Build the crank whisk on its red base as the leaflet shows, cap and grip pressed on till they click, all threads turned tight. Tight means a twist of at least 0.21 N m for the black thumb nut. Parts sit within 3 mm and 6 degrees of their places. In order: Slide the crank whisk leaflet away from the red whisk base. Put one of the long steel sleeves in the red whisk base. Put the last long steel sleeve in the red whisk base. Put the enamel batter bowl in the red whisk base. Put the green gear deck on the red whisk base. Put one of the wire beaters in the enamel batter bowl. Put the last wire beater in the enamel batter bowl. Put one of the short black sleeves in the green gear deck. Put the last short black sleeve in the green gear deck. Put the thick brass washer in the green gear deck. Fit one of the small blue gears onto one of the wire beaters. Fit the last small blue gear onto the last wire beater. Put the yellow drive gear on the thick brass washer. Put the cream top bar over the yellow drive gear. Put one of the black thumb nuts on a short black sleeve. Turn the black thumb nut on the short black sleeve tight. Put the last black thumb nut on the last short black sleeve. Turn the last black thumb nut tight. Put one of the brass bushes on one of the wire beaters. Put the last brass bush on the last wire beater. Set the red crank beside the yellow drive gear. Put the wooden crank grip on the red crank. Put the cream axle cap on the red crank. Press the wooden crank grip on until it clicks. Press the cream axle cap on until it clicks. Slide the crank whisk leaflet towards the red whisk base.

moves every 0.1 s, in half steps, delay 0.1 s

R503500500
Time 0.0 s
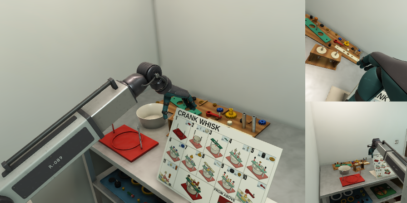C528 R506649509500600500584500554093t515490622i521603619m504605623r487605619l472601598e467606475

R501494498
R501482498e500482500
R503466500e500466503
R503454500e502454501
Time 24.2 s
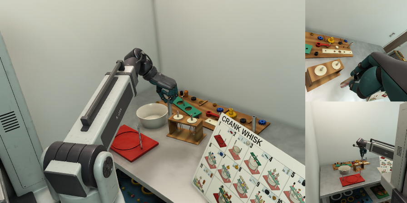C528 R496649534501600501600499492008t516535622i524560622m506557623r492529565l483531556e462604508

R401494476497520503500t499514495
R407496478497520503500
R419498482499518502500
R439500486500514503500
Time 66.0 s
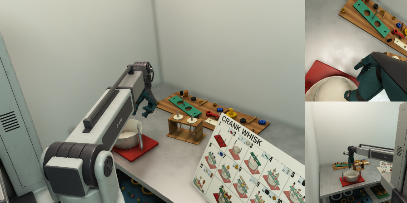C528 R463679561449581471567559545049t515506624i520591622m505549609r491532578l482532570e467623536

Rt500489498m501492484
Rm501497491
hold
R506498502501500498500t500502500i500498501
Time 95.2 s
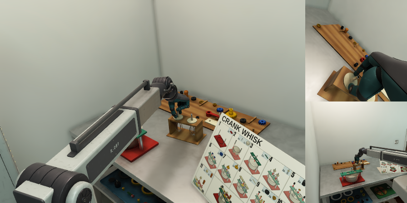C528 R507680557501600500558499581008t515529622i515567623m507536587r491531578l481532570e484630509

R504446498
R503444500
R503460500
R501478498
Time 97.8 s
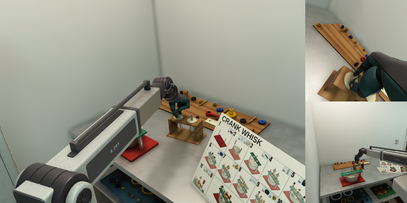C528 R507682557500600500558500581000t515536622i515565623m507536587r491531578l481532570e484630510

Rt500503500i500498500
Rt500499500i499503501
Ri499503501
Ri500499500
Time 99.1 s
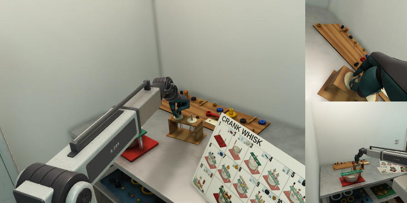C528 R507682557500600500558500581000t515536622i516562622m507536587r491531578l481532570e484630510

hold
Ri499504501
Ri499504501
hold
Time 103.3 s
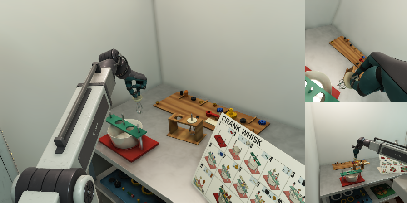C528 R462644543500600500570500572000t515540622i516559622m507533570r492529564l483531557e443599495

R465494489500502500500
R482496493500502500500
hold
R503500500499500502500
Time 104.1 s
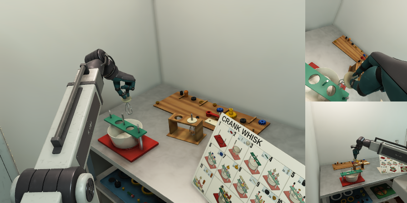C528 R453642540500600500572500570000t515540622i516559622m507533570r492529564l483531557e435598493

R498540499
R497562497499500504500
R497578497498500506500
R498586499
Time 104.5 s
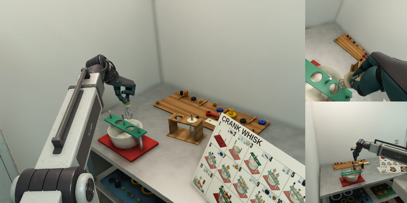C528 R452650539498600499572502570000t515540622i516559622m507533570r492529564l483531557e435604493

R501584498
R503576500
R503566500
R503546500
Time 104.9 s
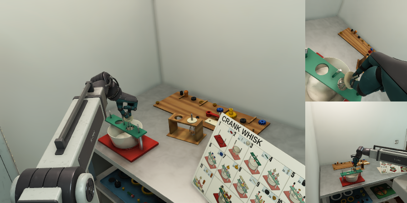C528 R452668539497600498572504570000t515540622i516559622m507533570r492529564l483531557e435618493

R504526498
R504510498
hold
hold
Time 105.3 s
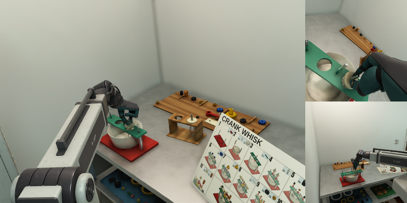C528 R452675539497600498572504570000t515540622i516559622m507533570r492529564l483531557e435624493

R503500500
R501502498500500503500t502515493i502488496
R501504498502500504500
R503506500
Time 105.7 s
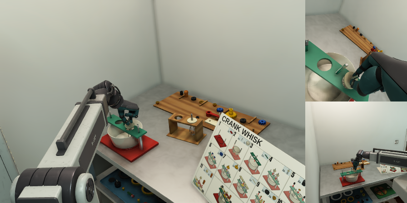C528 R451675539496600498572504570000t515540622i516559622m507533570r492529564l483531557e435624493

R503508500
R501510498t502513494i502486496
R501508498
R503504500
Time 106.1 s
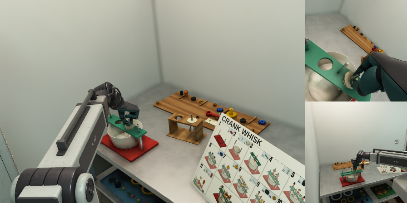C528 R451677539495600499572504570000t516541621i516560622m507533570r492529564l483531557e435625492

hold
R503500500
R503502500
R503504500
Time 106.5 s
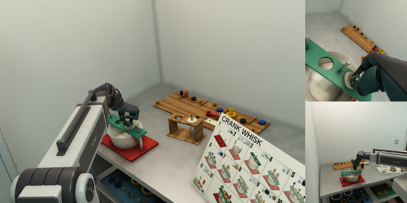C528 R451678539495600499572504570000t516541621i516560622m507533570r492529564l483531557e435626492

R503506500
R503506500
R503504500
R503498500
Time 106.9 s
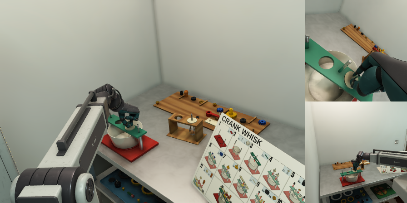C528 R451679539495600499571504570000t516541621i516560622m507533570r492529564l483531557e435627492

hold
R503500500
hold
hold
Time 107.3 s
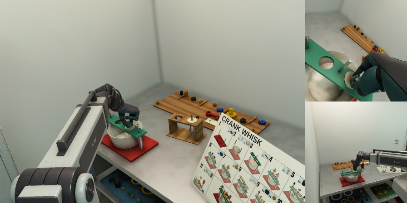C528 R451679539495600499572504570000t516541621i516560622m507533570r492529564l483531557e435627492

hold
Rt501508497i501492498
Rt500501500i500499500r500500499
Rt500499500i500501500r500500499
Rr499500500
Rt500499499i500501500r499500500
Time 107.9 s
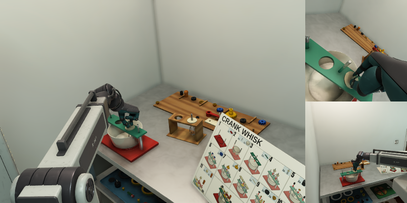C528 R451679539495600499572504570000t515539622i516561622m507533570r492529564l483531557e435627492

Rr500500499
Rt500496500i499504501r500500499
Rt500491501i499506501m500502505r500500504l500500502
Rm499501510r500499506l500500508
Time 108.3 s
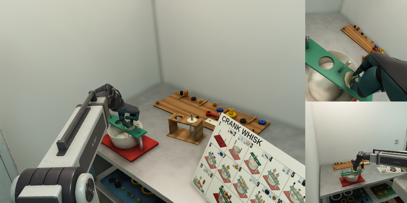C528 R451679539495600499572504570000t515538621i516562622m507533570r492529564l483531557e435627492

Ri500502500m499501507r499501509l500500506
Ri500499500m499502510r499502507l500501509
Ri500499500m500502505r499501504
R503492500m500502504r500501503
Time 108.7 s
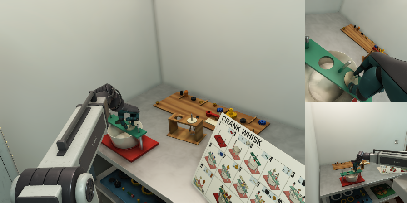C528 R451679539495600499572504570005t515530622i515566623m507534579r492529573l482531564e435627492

R504474498m500501504r500501503
R504456498l500501502
R501450498r500501502l500501502
R503458500m500500502l500501502
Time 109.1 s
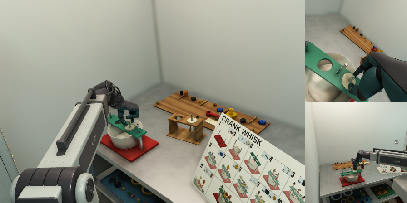C528 R451674539495600499572504570007t515529622i515566623m507536585r491531577l482531568e436623492

R503478500l500501502
hold
hold
hold
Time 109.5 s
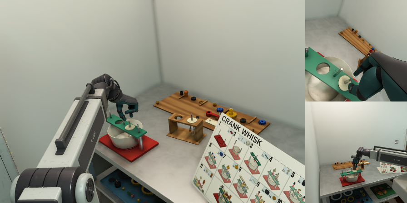C528 R451668539495600499572504570007t515529622i515566623m507536587r491531578l482533570e435618492

hold
R523492501t500499500i500501500
R544484503501498498500
R567476506501494498500
R586470509501494498500t500499500
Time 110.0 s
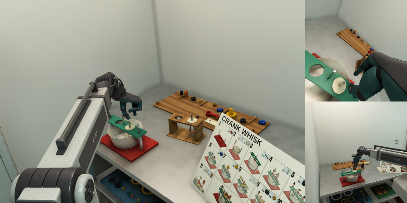C528 R457666540496600499571503571008t515529622i515567623m507536587r491531578l482533570e439617492

R599472512500494497500
R605478511500492497500
R608484511501492498500
R608492511501494498500
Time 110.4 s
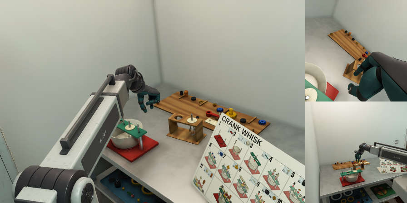C528 R478661542497600499567503575008t515528622i515567623m507536587r491531578l482533570e455613495

R606502509501494496500
R606510509501492496500
R606518509501492498500
R603524510501494498500
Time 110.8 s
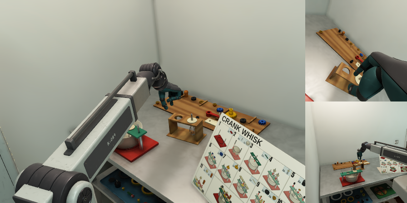C528 R501662545499600499562501578008t515528622i515567623m507536587r491531578l482533570e475613498

R590528510503494497500
R575526507
R553518505501498498500
R534512502
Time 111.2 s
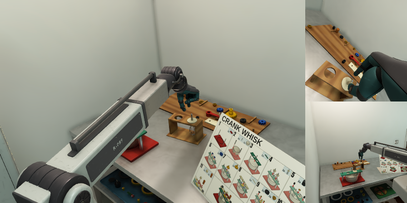C528 R518667547499600500560500580008t515528622i515567623m507536587r491531578l482533570e492617500

R517504501501498498500
hold
hold
R501500498
hold
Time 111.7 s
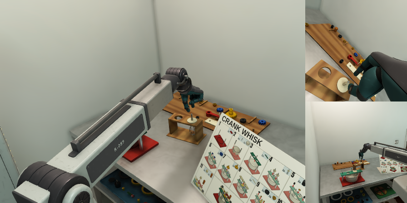C528 R521668547500600501559499581008t515528622i515567623m507536587r491531578l482533570e496619500

hold
R501500498
hold
R501500498
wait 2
R503518500499500502500
R506538499497500500500
R506552499
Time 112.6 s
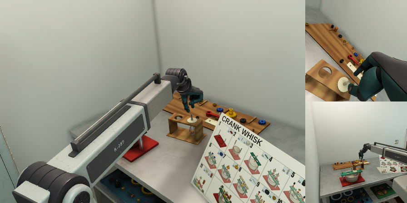C528 R521670547500600500559500581008t515528622i515567623m507536587r491531578l482533570e496620500

R503556500
R503542500
R503524500
R501510498
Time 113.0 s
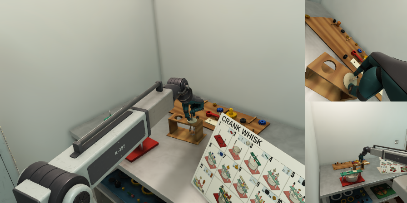C528 R522680547500600499559500581008t515528622i515567623m507536587r491531578l482533570e496629501

R501504498
hold
hold
Rt500504500i501496500
Rt500505500i501494499
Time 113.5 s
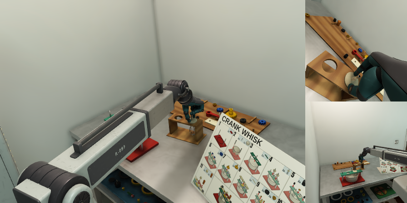C528 R522682547500600499559500581008t515528622i515567623m507536587r491531578l482533570e496630501

Rt500505500
Rt500505500i500496499
Rt500504500i500502500
Rt500504500
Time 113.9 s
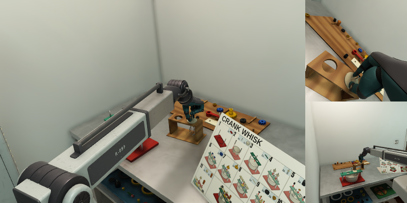C528 R522682547500600499559500581000t515534622i516561622m507536587r491531578l482533570e496630501

Rt500504500i500504501
Rt500504500i499503501
Rt500505500
Rt500505500i500498500
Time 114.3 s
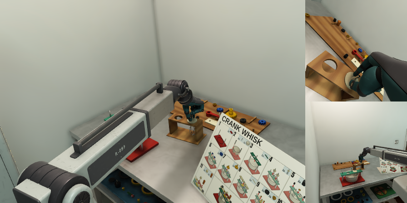C528 R522682547500600499559500581000t515538622i516565623m507536587r491531578l482533570e496630501

Rt500505499i501496499
Rt500501499i501495499
Ri500498500
Rt499502499i499506501
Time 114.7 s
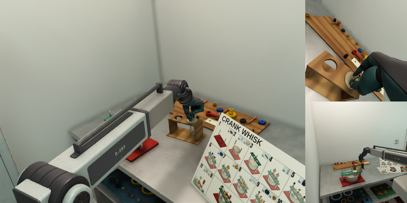C528 R522682547500600499559500581000t516539623i516562622m506536587r491531578l482533570e496630501

Rt500508497i500501500m500499498r500500498l501500500
Rt501514495i501493498m500498496r500499496l501499497
Rt502517493i502486497m500498496l501499496
Rt501515494m500498496r500499496l501499496
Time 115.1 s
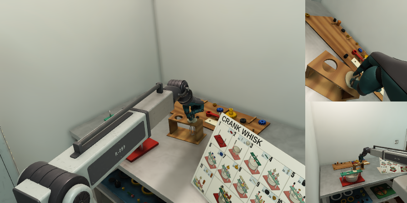C528 R522682547500600499559500581000t516542621i516562622m506536586r492531576l482532568e496630501

Rm500498496r500499496l502499496
Rm500498496r500499496l502500496
Rt501516494i502488497m500498496r500499496l501500496
Rm500498496r500499496l501499496
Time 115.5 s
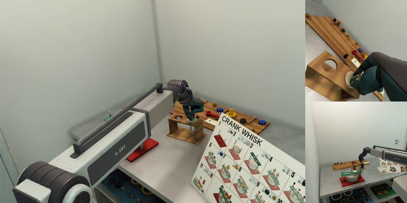C528 R522682547500600499559500581000t516542621i516562622m506536583r492530572l484531563e496630501

Rm500498496r500499496l500499496
R501488498m501499496r500499496
R501470498t500516493m501499496r500499496l500500498
R501444498m501499496r500500496
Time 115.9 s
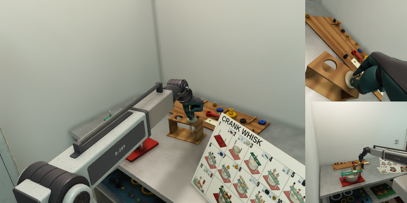C528 R522680547500600499559500581000t516543622i516562622m506535581r492529568l484530558e496629501

R503420500
R500406500
R497404500500498500500m500499496r500500497l500501500
R482414506500494500500
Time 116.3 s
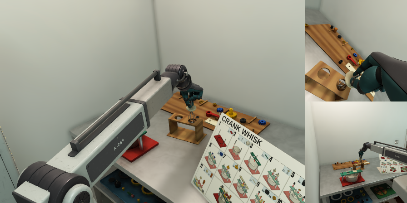C528 R521663548500600499559500581000t516543622i516562622m507536580r492529566l483530557e496616501

R462434515500486500500
R439456527499480502500i502487497m500499496
R421474533500474503500
R408486536502470501500
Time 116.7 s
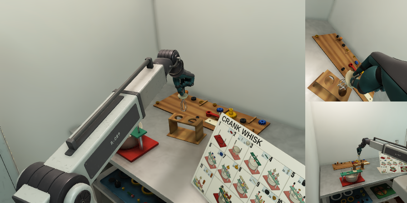C528 R511650552500600499549501587000t516544622i516562622m506535577r492528565l483531557e491604503

R405488531500470500500m500499496
R402488525500470500500
R400488521502470501500
R399488516500468503500m501499497
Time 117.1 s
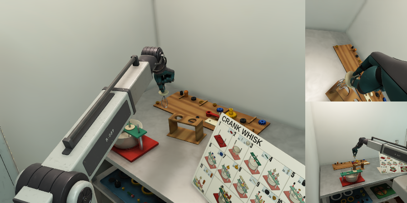C528 R490648558501600499528500596000t516544622i517562622m506535574r492528565l483531557e478601507

R400488508500468503500
R399488503500470503500
R398488499500470500500t502515494m500499498
R397488493500468500500
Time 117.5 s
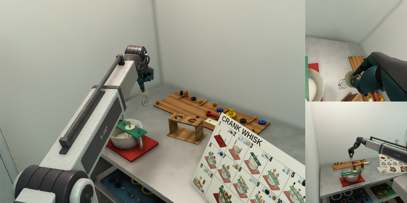C528 R467645560501600500506500600000t516544622i517562622m507534572r492528565l483531557e465599508

R401488486500468503500
R407488484500472503500
R419490482500476503500
R437494485499480502500
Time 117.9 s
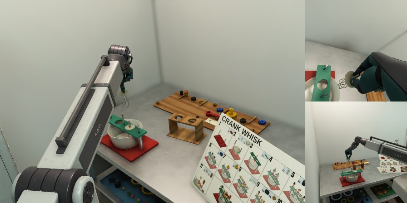C528 R446643557501600500484500599000t516543622i517562622m507534571r492528565l483531557e451598506

R461496491499486502500
R481496495
R494498498
hold
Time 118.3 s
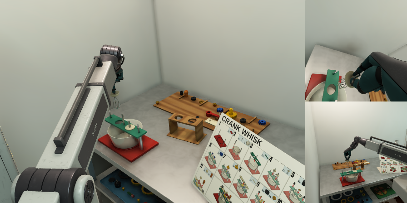C528 R438642555501600500476501597000t516543622i517562622m507534571r492528565l483531557e445597505

hold
hold
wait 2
R506498499t502516493
hold
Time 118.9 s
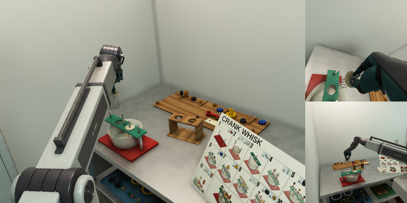C528 R438642555501600499476501597000t516543622i517562622m507534571r492528565l483531557e445597505

hold
hold
R501520498499498502500
R501542496
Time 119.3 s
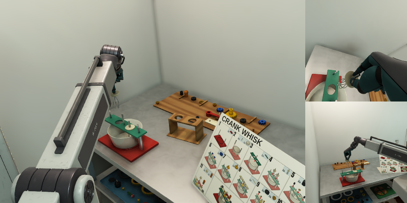C528 R438642555501600499476501597000t516543622i517562622m507534571r492528565l483531557e445597505

R499564494500500503500
R499578494499500504500
R501586496
R503586497
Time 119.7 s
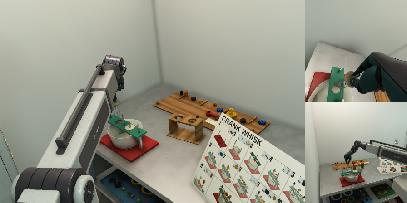C528 R437655554499600499475501597000t516543622i517562622m507534571r492528565l483531557e446607504

R503580497
R504568498
R503546500
R503526500
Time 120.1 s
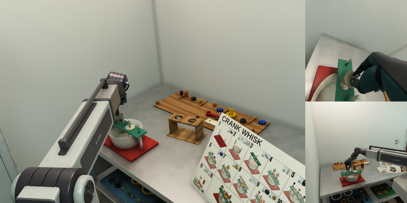C528 R437672554498600498475501597000t516543622i517562622m507534571r492528565l483531557e446622504

R503510500
hold
hold
hold
R503502497498500499500
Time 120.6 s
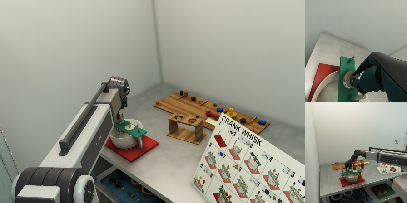C528 R437676554498600498475501597000t516543622i517562622m507534571r492528565l483531557e446625504

Rt503517492i501488497
R503506497498500499500
R501508498
R501508498
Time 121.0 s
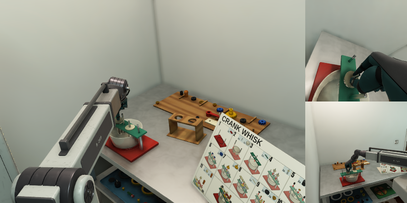C528 R437677554499600497475503597000t517543622i516562622m507533571r492528565l483531557e445625504

R503506500
R503506500
hold
hold
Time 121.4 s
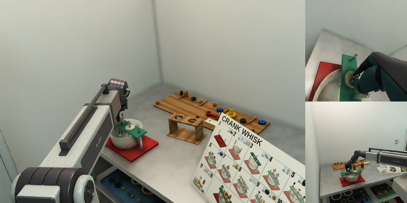C528 R437678554499600497475503597000t517543622i516562622m507533571r492528565l483531557e445626504

R503500500t501516492
R503502500
R503504500
R503506500
R503506500
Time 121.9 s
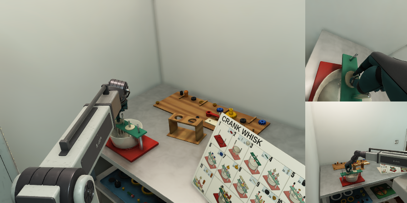C528 R437679554499600497475503597000t517543622i516562622m507533571r492528565l483531557e445627504

R503498500
hold
hold
hold
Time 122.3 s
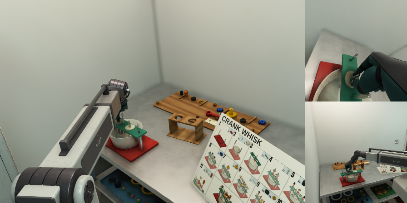C528 R437679554499600497475503597000t517543622i516562622m507533571r492528565l483531557e445627504

Rt500516493m500499499
hold
Rt500511495i501492498
R503500500t500503499i500498500m500501500r500500499
